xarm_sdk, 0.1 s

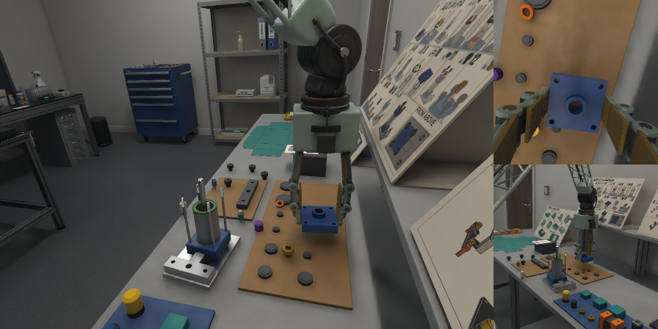R 897 146 878, 1 0 -100, 97 -24 1, 75. Camera 707 -368 1248, 6 91 -42, 99 -9 -5
arm.set_servo_cartesian([896.9, 145.8, 877.7, 179.6, 0.0, 76.1])
arm.set_gripper_position(364)

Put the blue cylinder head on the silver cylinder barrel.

arm.set_servo_cartesian([877.7, 146.2, 922.7, 180.1, -0.1, 74.1])
arm.set_gripper_position(318)
